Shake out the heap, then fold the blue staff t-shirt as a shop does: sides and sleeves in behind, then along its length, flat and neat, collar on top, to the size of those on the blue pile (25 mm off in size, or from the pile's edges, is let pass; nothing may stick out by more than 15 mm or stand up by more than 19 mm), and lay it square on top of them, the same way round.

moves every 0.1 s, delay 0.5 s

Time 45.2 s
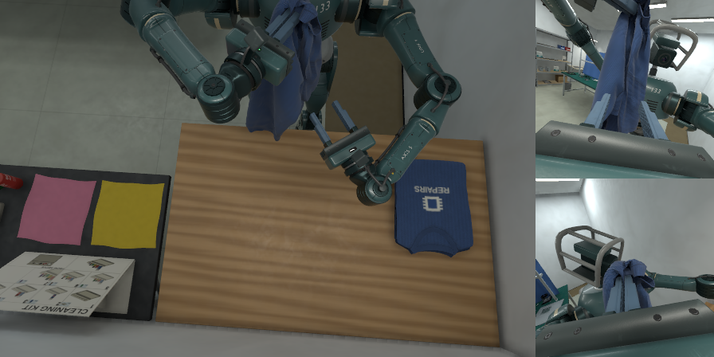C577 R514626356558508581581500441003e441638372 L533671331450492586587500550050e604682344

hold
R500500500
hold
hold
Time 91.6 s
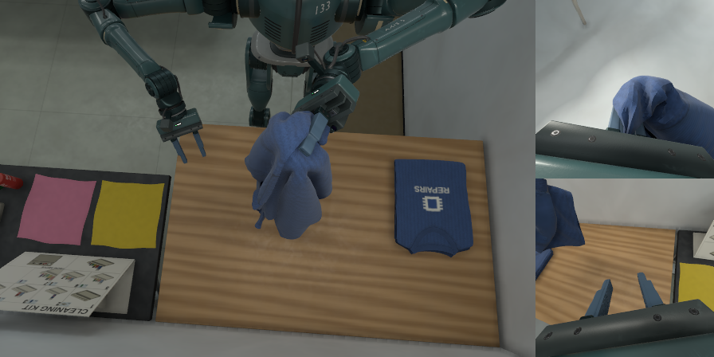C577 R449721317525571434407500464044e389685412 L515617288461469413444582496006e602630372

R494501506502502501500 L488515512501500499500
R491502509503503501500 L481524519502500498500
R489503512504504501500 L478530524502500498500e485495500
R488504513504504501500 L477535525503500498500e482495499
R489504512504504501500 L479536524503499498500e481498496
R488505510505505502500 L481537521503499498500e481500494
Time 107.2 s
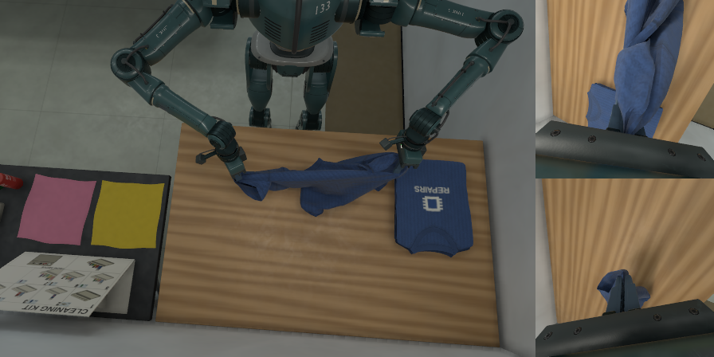C577 R476760312512594468455534583003e408694374 L604753315497593464507536593006e653686392

R479460498489508496500 L498464488488500501500
R480459498489507497500 L498464489488500501500
R481458496489505498500 L498461488489501501500
R481458495489504499500 L499461488489501501500
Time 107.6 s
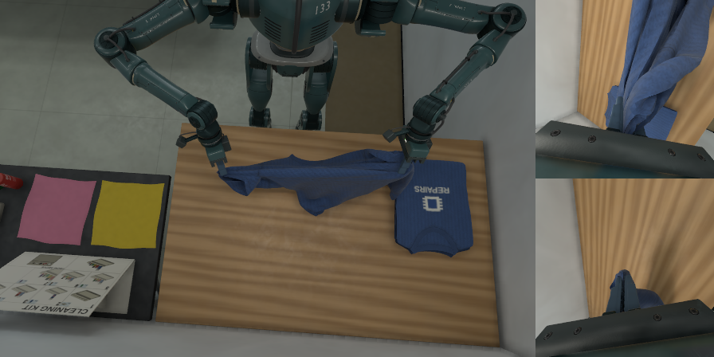C577 R465741312514585449472553580003e399690386 L601737310496585448506553585006e654685395

R481458494489503499500 L499460487488501501500
R481457492489503499500 L498460487488501501500e500493501
R481457490488503499500 L498460486489501501500
R481457489488503499500 L499459485489501500500
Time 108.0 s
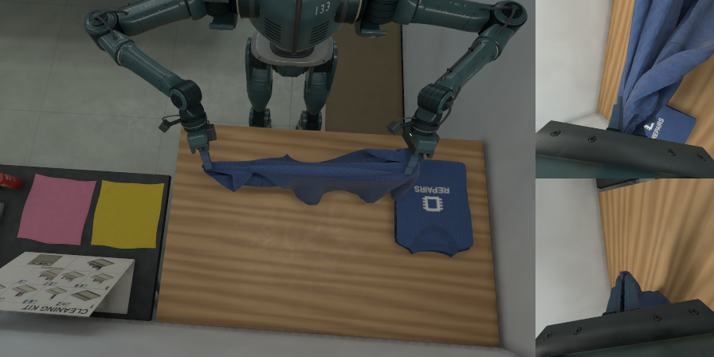C577 R459726311514576437484565574003e393686396 L599723306494576435506565576006e654685397

R480457488489503499500 L500459485488501500500
R481455487489504500500 L499457484488501501500
R482455487488504499500 L499456484488501501500
R481455486488504499500 L500456484488501501500
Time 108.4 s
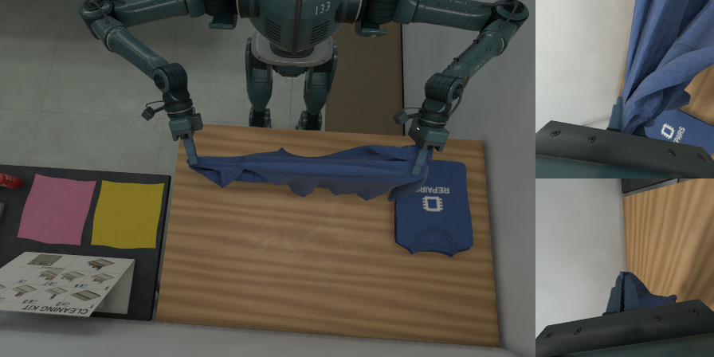C577 R452705309515562423489578561003e391684403 L596704301488562423506578562006e654683397

R481454485488504499500e502492497 L500455483488501502500
R482454484489504499500e503490494 L500455483489500502500
R482454483489504499500 L500455482489500501500
R483455484489504499500 L500455482489500501500
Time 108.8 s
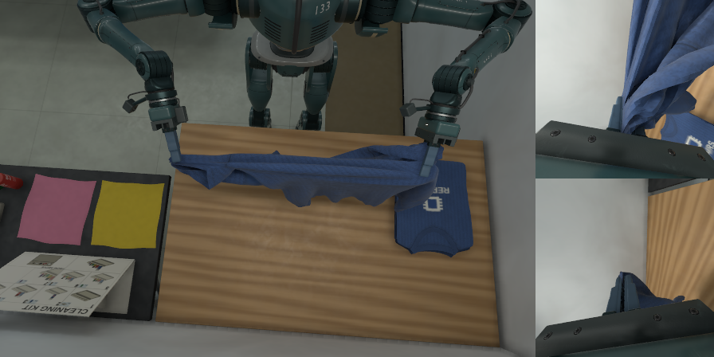C577 R447688305515550414492587549003e391683405 L593688296484550415507587549006e653680394

R485464487491504499500 L502464486491500501500e495490493
R487474490493504499500 L504473490493499501500
R489486494 L506486494496498501500
R491495497 L508496496
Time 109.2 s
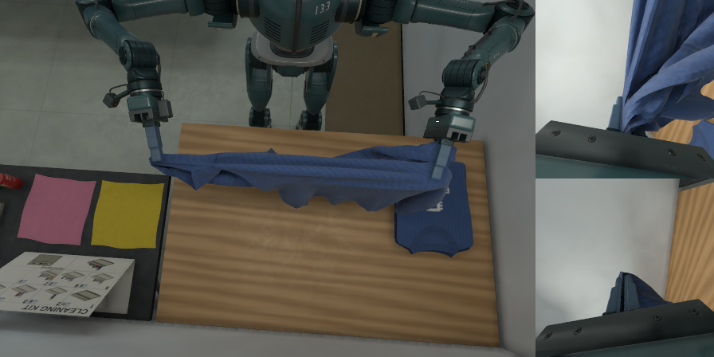C577 R442669300514534407495594533003e391680404 L590669289478534408506594533006e651676390

hold
hold
L508501498
hold
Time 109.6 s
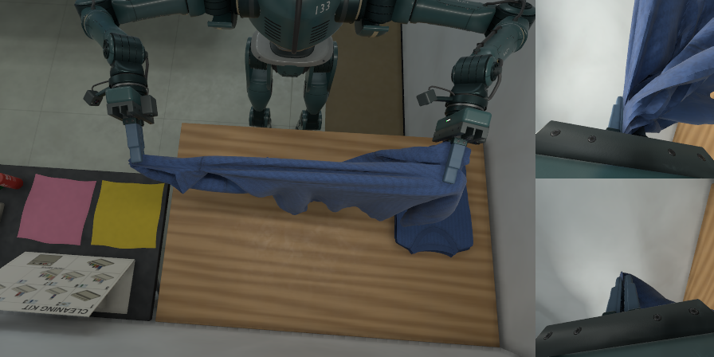C577 R439652294513520403498598520003e393677400 L587652283474520405505598519006e648671385

hold
hold
hold
hold
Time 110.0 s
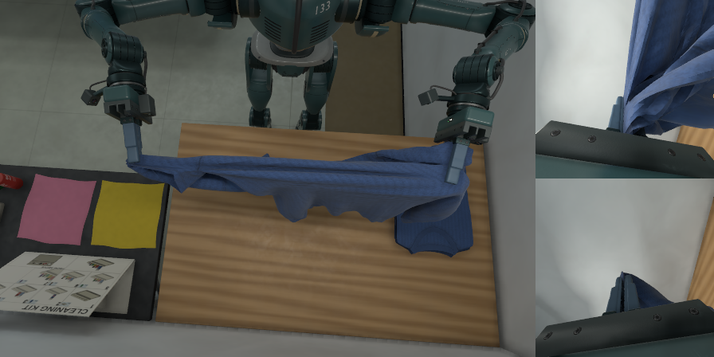C577 R439649293513518402498598517003e393677399 L587649282474517405505598517006e648671385

hold
hold
hold
hold
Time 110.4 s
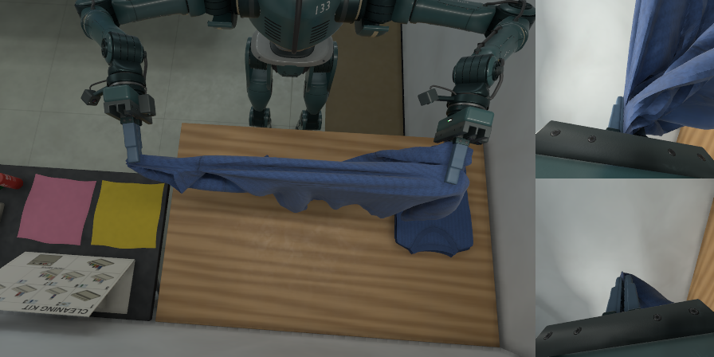C577 R439649293513518402498598517003e393677399 L587649282474517405505598517006e648671385

hold
hold
hold
hold
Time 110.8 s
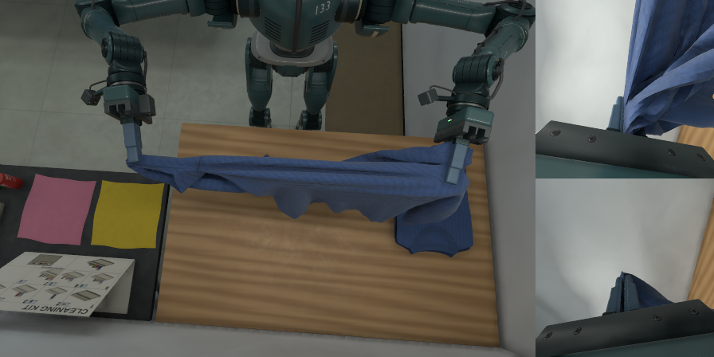C577 R439649293513518402498598517003e393677399 L587649282474517405505598517006e648671385

hold
hold
hold
hold
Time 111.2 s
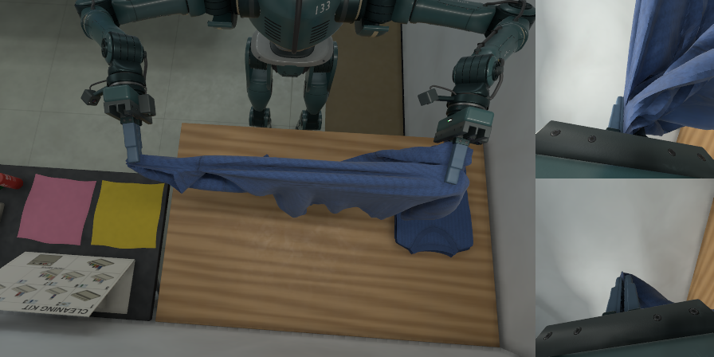C577 R439649293513518402498598517003e393677399 L587649282474517405505598517006e648671385

hold
hold
hold
hold
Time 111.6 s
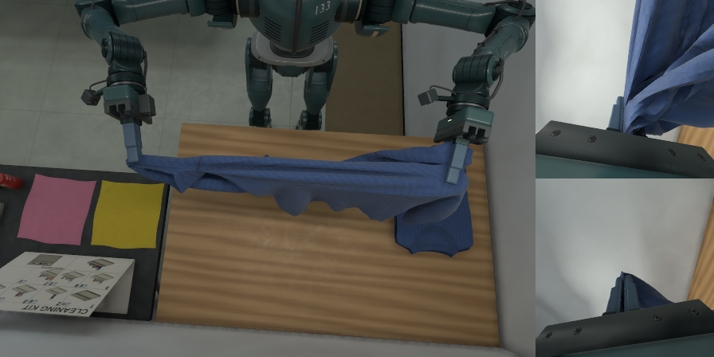C577 R439649293513518402498598517003e393677399 L587649282474517405505598517006e648671385

hold
hold
hold
hold
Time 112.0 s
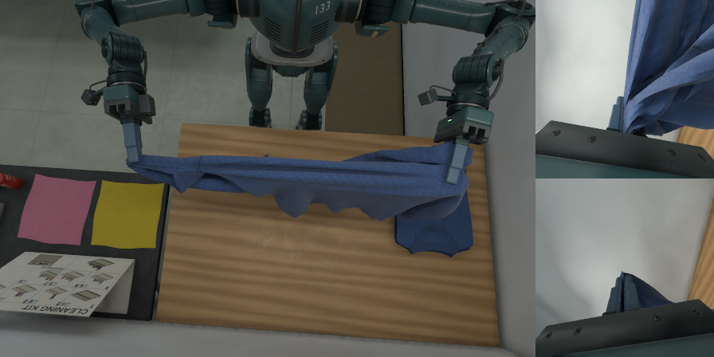C577 R439649293513518402498598517003e393677399 L587649282474517405505598517006e648671385

hold
hold
hold
R494501488 L506501488
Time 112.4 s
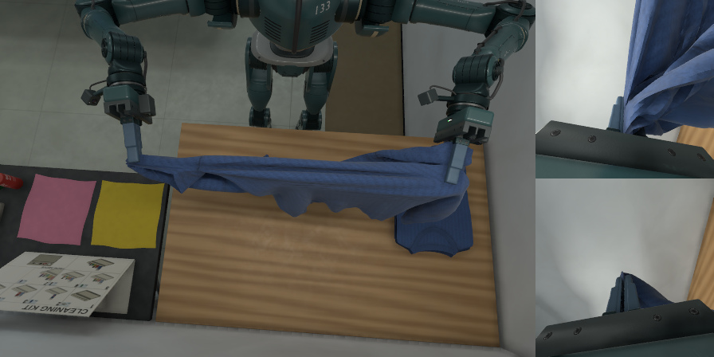C577 R439649293513518402498598517003e393677399 L587649282474517405505598517006e648671385

R498502476500504501500 L503502477
R501504464500505500500 L499505464501496500500
R503505456500505500500 L497506457500495500500
R501507455e518493471 L497508456500496500500
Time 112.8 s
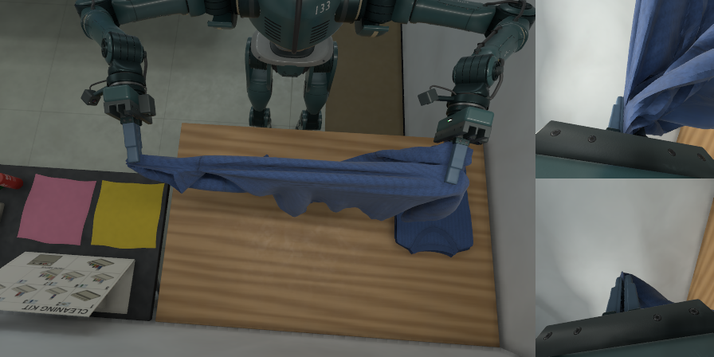C577 R439649293513518402498598517003e393677399 L587649282474517405505598517006e648671385

R499510457501503501500e519495472 L499510458501497500500
R497516458502503501500e518500474 L501517459502497500500e479496476
R495525458503503500500 L502525458503497499500
R494533459504502500500 L502533459504498499500
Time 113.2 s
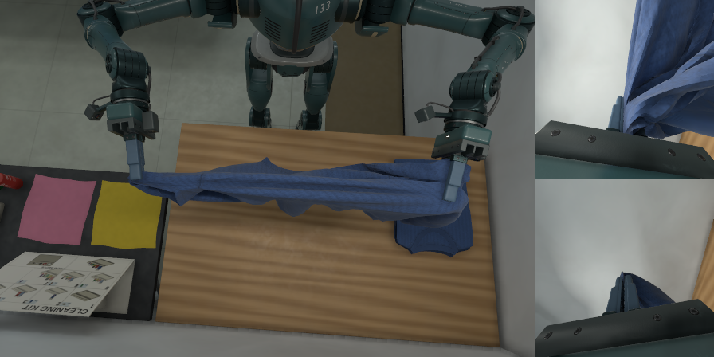C577 R441650282511517402499599517003e396676392 L584650272476518405504598517006e644669379

R494539463504502501500 L502540463505498499500
R495541474504502501500 L503541474505498499500
R495539486505502501500 L503540486505498499500
R496537499506502501500 L505538500505498499500
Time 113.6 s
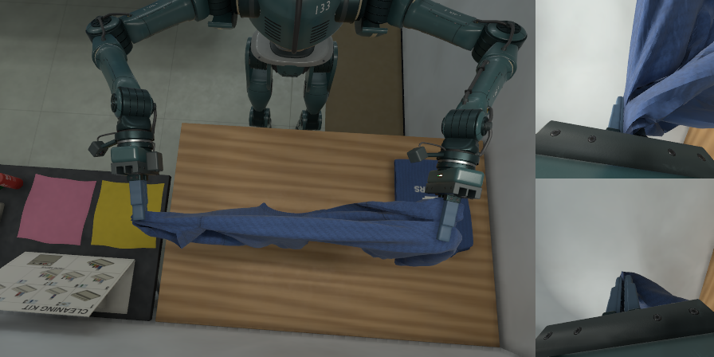C577 R442655264508519402498598519003e404674380 L582655254478519404504598519006e635667368

R496537509507502501500 L505537510506498499500e509507506
R497538518508502501500 L506537518508498498500
R497538524508502501500 L506537524508498498500
R497538530508502501500 L507538530508498498500
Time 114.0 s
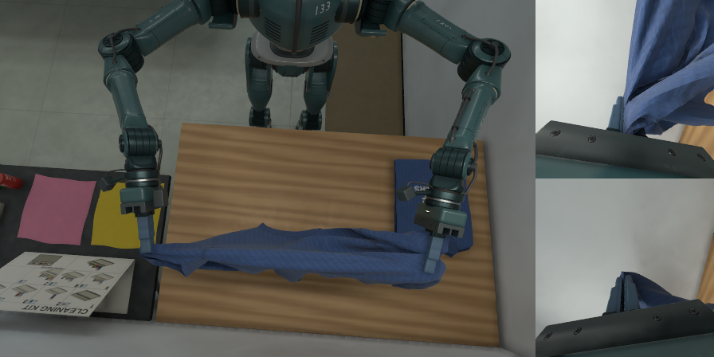C577 R441668252507524403499597524003e410678372 L581669242479525405505597525006e627670359

R498538534509502501500e483505521 L507537535508498498500
R499539537509502501500 L507537539508498499500
R498537539508502501500 L507537540508498499500
R498538541508502501500 L508538541508498498500
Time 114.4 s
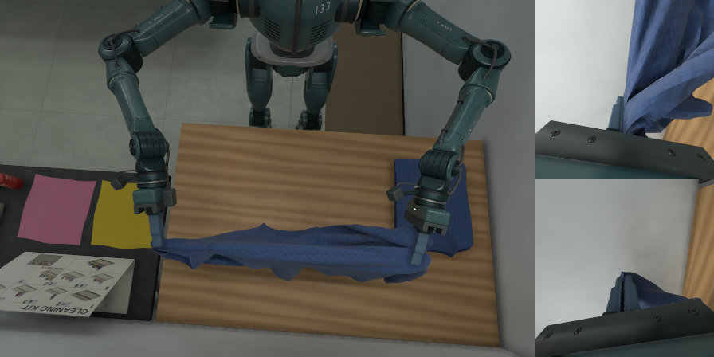C577 R441686256506534406498594534003e408682374 L582686246481535408507594534006e630673360

R498537541509502501500 L507537541508498498500
R498537540509502501500 L507536540508498498500e514507520
R498537538509502501500 L507536539509498498500e512505519
R498536538510502501500 L507535539510498498500e511505519
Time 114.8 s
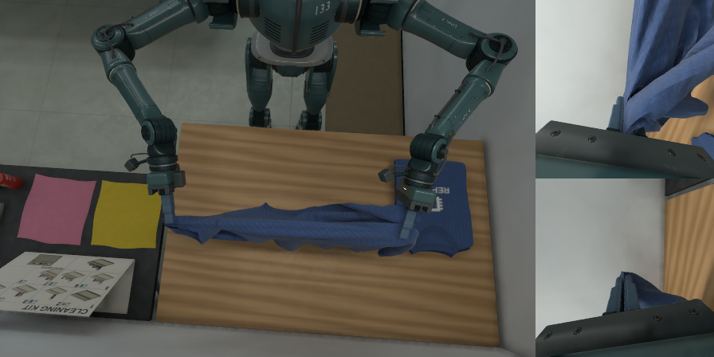C577 R442701272505545411498590545003e401686383 L583701262483545412508589544006e638678368

R498535539511502501500 L507534540511498498500
R499533542512502501500 L507532542511498498500
R499532545512502501500e493500521 L508531545512497498500
R499531548512502501500e494497521 L508530548512497497500
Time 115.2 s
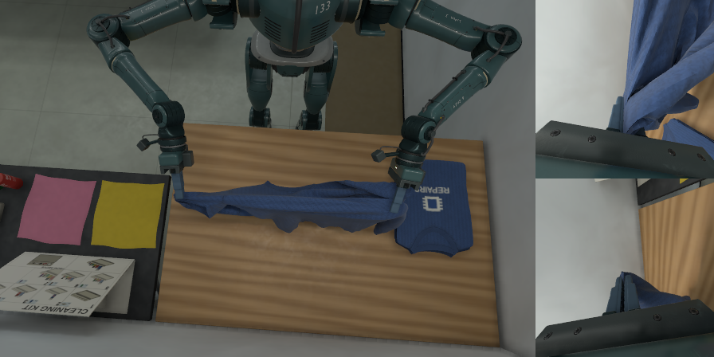C577 R443715289504554416499584554003e395689393 L584716279485554417510584553006e645682377

R498530548512503502500 L507529549511498497500
R498531547512503502500 L507531548512498498500
R499532546512502501500 L507530546512498498500
R499532542512502501500 L507531543512498497500
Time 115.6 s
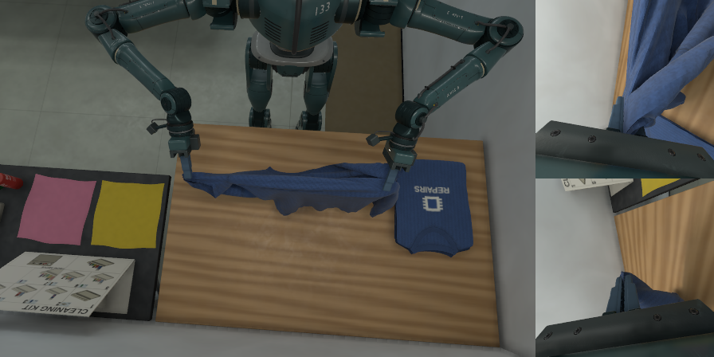C577 R444729307503566425499575566002e391691402 L586729297487566426510575565006e650685385

R498532538512502501500 L506532539512498497500
R497534532512502502500 L506533531512498498500
R497535525512502502500 L506535525512498498500
R498538516513502501500 L505538517513497497500
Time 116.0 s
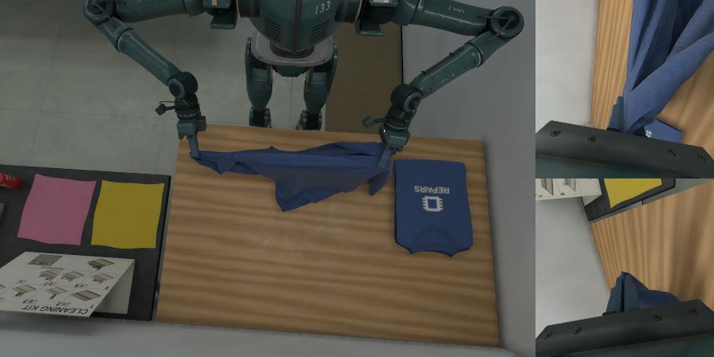C577 R445741328501577436500564577002e389691411 L587741317490577437511564576006e653687394

R497542509514502501500 L505541509513497497500
R496545504513502501500 L504544505513498497500
R496546499512501501500 L504546501512498498500e489504470
R496541488510501502500 L503542489510498498500e486505466
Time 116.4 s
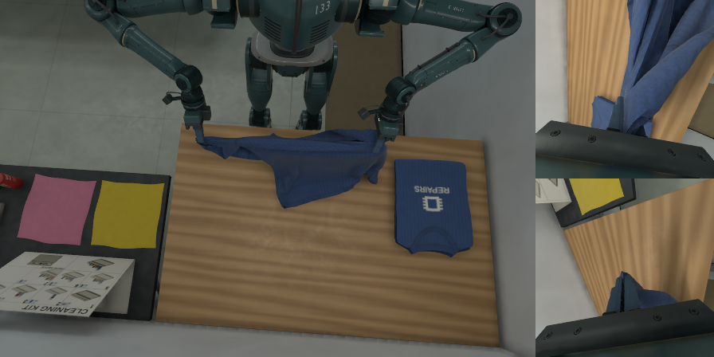C577 R446754343501586449502551586002e388692417 L589754333492586450511550586006e655689399

R495537476508501502500e512512465 L502537476508499498500e481507464
R494533467507501501500 L501534467507499498500
R494531462507501501500 L501531463506499498500
R494531462505501501500 L501531463505499498500
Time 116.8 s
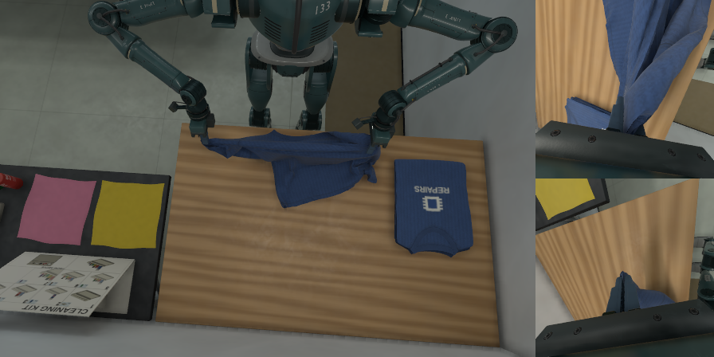C577 R446769346501593464504536593002e389696410 L589769336495593464510536593006e652692392

R494530464504501502500 L502531464504499498500
R494529465 L502530465503499499500
R495527465502500501500 L502528466502499499500
R495523471502500501500 L502523472502499498500
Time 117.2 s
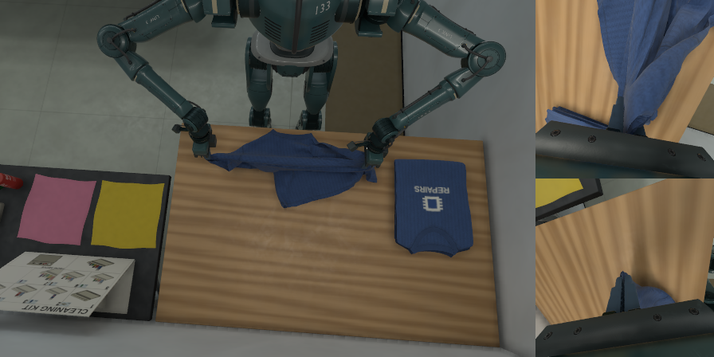C577 R446785337501597475504525597002e394701397 L588785327496597475510525596006e645694376

R495516479 L503517480
R495509490 L504509489
hold
hold
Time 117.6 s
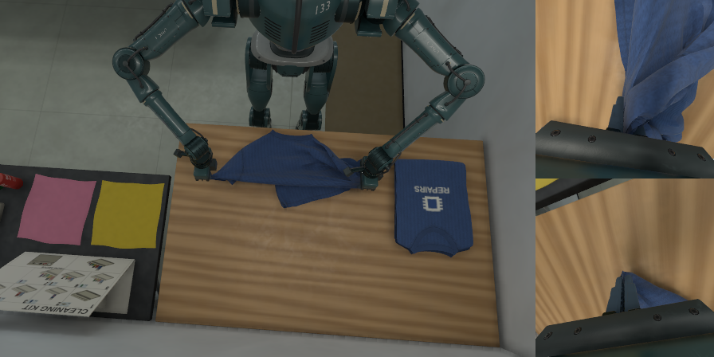C577 R445797321500598481505519598002e403708384 L587797311497598481509519598006e634700363

hold
R496503500 L505503501
hold
R496502501
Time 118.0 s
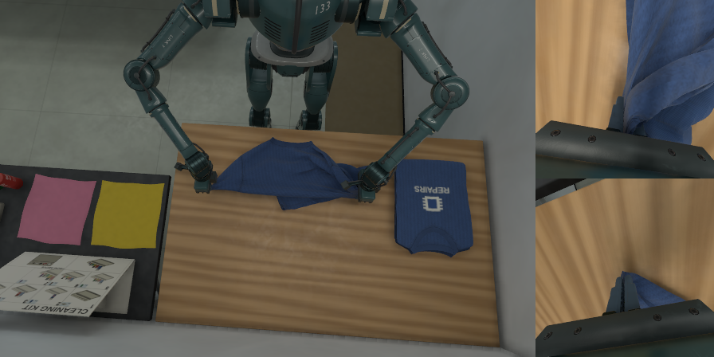C577 R444804312501598482505518598002e409712377 L586804302497598482509518598006e626705358

hold
hold
hold
hold
hold
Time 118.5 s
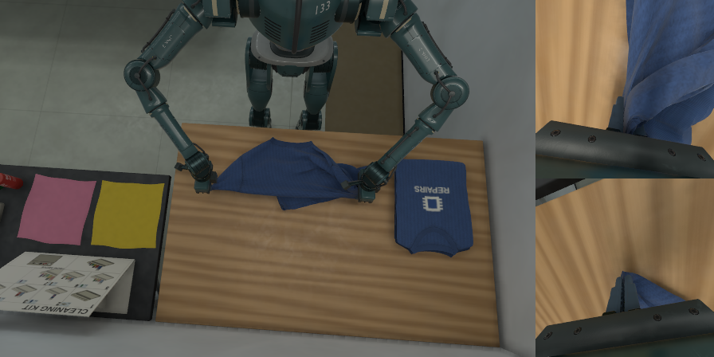C577 R444804312501598482505518598002e409712377 L586804302497598482509518598006e626705358

hold
hold
hold
R499506501502501502500 L501505501502499499500e495499496
R503511501503501502500 L497507502503498499500
R505513501503501501500 L496508502503498498500
R505511501503501501500 L495508503
R503507501 L497506502502499499500
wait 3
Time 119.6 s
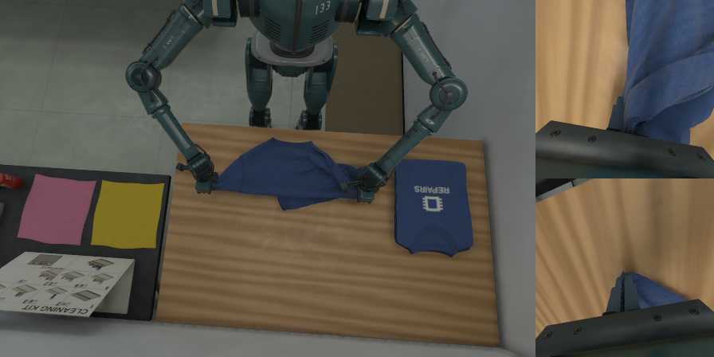C577 R445805312500599483506517598002e411713376 L585805302497599484508516598006e625705357

hold
hold
R498503501501500501540 L502502502500500500540
R498503501501500501540 L502502502500500500540
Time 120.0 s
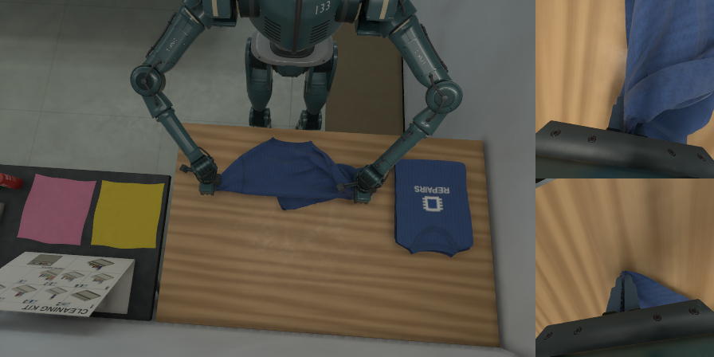C577 R447808312500599485507515599002e413715374 L583806302498599486507514599006e622706355

R499502501501500501540 L501503501501500499538
R501501501501500500537
R501501500
hold
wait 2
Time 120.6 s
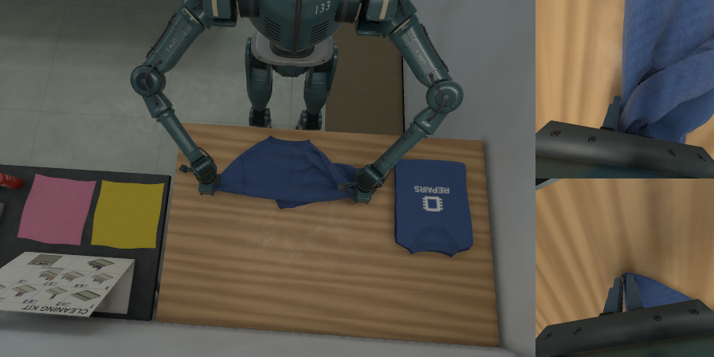C577 R447808312499599486507514599008e413715374 L584806302498599485507515599017e623706356

hold
hold
hold
R500493500 L500492500
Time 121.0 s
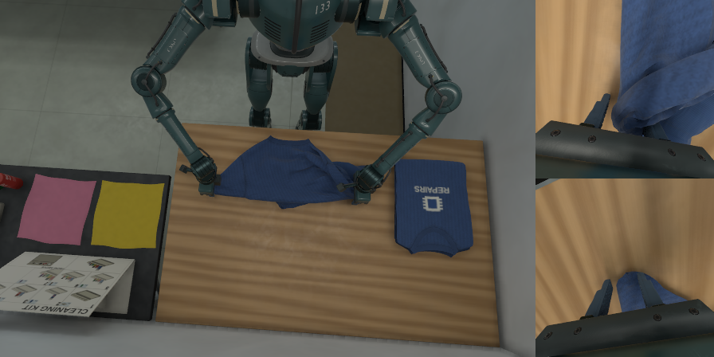C577 R447809312499599486507514599049e414715374 L584807302499599486507514599050e622707355

R501485501 L500483501
R502477502501500500500 L499474501501500500500
R502474503502500500500 L498470503502500500500
R504477504502499500500e494486500 L497472503502502500500
R505482505502497500500 L496478505502504500500
R510487510503493500500 L494484509503509500500
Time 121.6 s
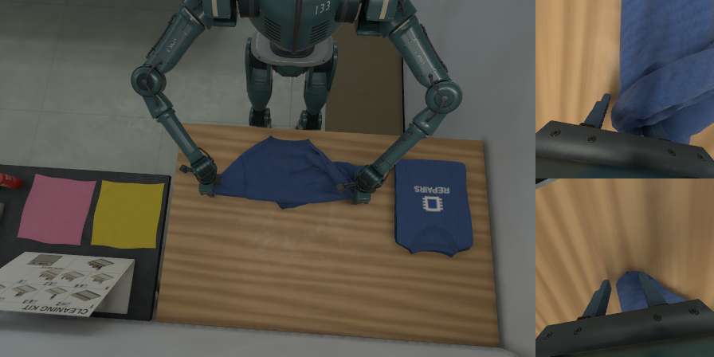C577 R447808312499599487507513599050e413715374 L584806302499599487507513599050e623706356

R516489515503490500500 L491487513503513500500e503490501
R521491520503488501500 L489489518503515499500e502490500
R523493523503488501500 L488491521503516499500
R524496523503488500500 L487493522503515499500
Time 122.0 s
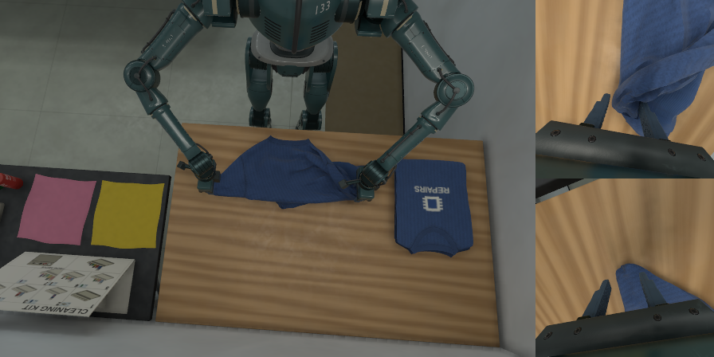C577 R448797313499599488506512599050e410709375 L583794304499599489508512599050e627700357

R522498523503488500500 L487496522502515499500
R520500522502489500500 L486499523502515500500
R518501520502489500500 L485501523502515500500
R517503519502489501500 L484503524501515499500
